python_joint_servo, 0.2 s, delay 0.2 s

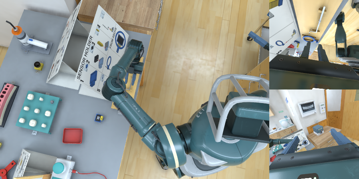R joints 41 63 27 141 -95 77 30, 353 -261 523, 89 45 -7, 45 -89 0, 110. L joints 93 26 -121 72 -70 104 8, 434 254 90, -56 35 -75, -54 -84 1, 26. Torso joints 444. Base. Camera 20 356 1385, 27 -8 -96, -32 -95 -1
right.servo_j([0.711, 1.100, 0.475, 2.462, -1.660, 1.349, 0.522])
right.gripper.move(0.110)
left.servo_j([1.631, 0.450, -2.105, 1.255, -1.224, 1.819, 0.143])
left.gripper.move(0.026)
torso.move(0.444)
base.move(0.000, 0.000, 0.000)

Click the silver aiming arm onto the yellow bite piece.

left.servo_j([1.615, 0.444, -2.108, 1.241, -1.230, 1.811, 0.138])
